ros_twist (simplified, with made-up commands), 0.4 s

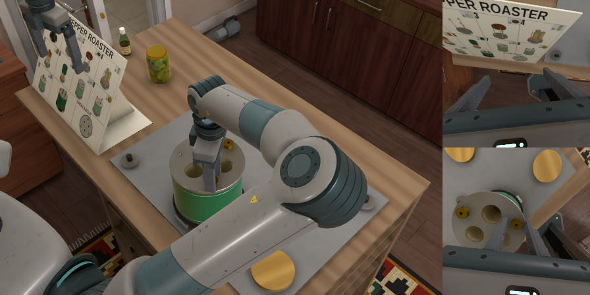R 470 -192 221, 0 -1 -100, -95 -32 0, 41. L 543 359 297, 0 0 -100, 0 -100 0, 128. Base. Camera -57 -558 1056, 56 36 -75, 54 -84 -1

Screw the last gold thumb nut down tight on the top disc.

right_twist: {linear: {x: 0.084, y: -0.098, z: 0.037}, angular: {x: 0.00, y: 0.00, z: 0.97}}
right_gripper: {position: 0.041}
left_twist: {linear: {x: 0.000, y: 0.001, z: 0.000}, angular: {x: 0.00, y: 0.00, z: 0.00}}
left_gripper: {position: 0.128}
cmd_vel: {linear: {x: 0.000, y: 0.000}, angular: {z: 0.000}}
